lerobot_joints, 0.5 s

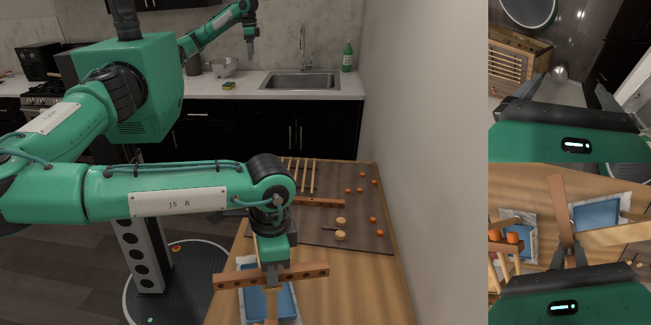R joints 96 87 -104 103 88 -83 7, 471 -562 1038, -1 0 -100, -17 99 0, 19. L joints -19 87 47 119 101 -115 30, 382 502 1239, 0 0 -100, 0 100 0, 110. Torso joints 738. Base. Camera 485 -936 1504, -11 86 -51, 99 8 -8
{"right_j1.pos": 96.1, "right_j2.pos": 86.6, "right_j3.pos": -104.0, "right_j4.pos": 103.3, "right_j5.pos": 88.4, "right_j6.pos": -82.6, "right_j7.pos": 7.0, "right_grip.pos": 17, "left_j1.pos": -19.2, "left_j2.pos": 86.9, "left_j3.pos": 46.7, "left_j4.pos": 118.9, "left_j5.pos": 101.4, "left_j6.pos": -115.3, "left_j7.pos": 29.7, "left_grip.pos": 100, "t1.pos": 738.0, "forward.pos": 0.0, "left.pos": 0.0, "turn_left.pos": 0.0}

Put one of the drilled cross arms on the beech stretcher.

{"right_j1.pos": 96.2, "right_j2.pos": 86.6, "right_j3.pos": -103.9, "right_j4.pos": 103.3, "right_j5.pos": 88.4, "right_j6.pos": -82.8, "right_j7.pos": 7.0, "right_grip.pos": 31, "left_j1.pos": -19.2, "left_j2.pos": 86.9, "left_j3.pos": 46.7, "left_j4.pos": 118.9, "left_j5.pos": 101.4, "left_j6.pos": -115.3, "left_j7.pos": 29.7, "left_grip.pos": 100, "t1.pos": 738.0, "forward.pos": -0.1, "left.pos": 0.2, "turn_left.pos": 0.0}
